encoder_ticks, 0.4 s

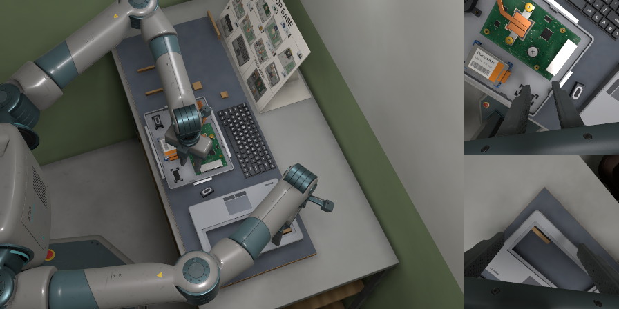R joints 90 6 -92 50 -89 89 -95, 770 -36 969, 0 0 -100, -65 -76 0, 128. L joints 102 41 -115 121 90 -71 -45, 511 198 923, -1 1 -100, 84 -54 -1, 37. Torso joints 721. Base. Camera 524 -632 2510, 6 47 -88, 99 -11 1
3075,2111,1006,2614,1036,3057,963,128,3213,2513,737,3420,3068,1236,1536,37,721,0,0,2048

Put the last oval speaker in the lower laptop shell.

3076,2111,1007,2613,1036,3059,964,128,3177,2403,762,3313,3083,1247,1221,34,719,0,0,2048
